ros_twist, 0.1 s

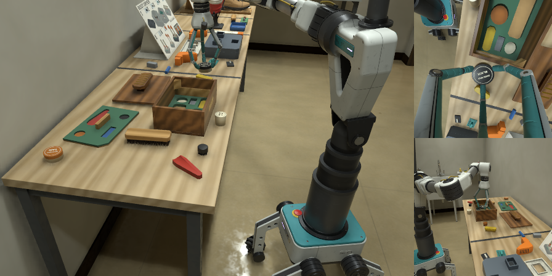R 458 -367 145, -7 2 -100, 86 -51 -7, 50, tips 0 -32 199, 28 16 199, -26 15 199. Base. Camera 592 889 633, -10 -83 -55, -99 11 2

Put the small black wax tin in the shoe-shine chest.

twist: {linear: {x: 0.072, y: 0.224, z: -0.034}, angular: {x: 0.11, y: 0.11, z: -0.45}}
gripper: {position: 0.035}
thumb: {thumb_x: 0.000, thumb_y: 0.000, thumb_z: 0.000}
index: {index_x: 0.000, index_y: 0.000, index_z: 0.000}
middle: {middle_x: 0.000, middle_y: 0.000, middle_z: 0.000}
cmd_vel: {linear: {x: 0.000, y: 0.000}, angular: {z: 0.00}}
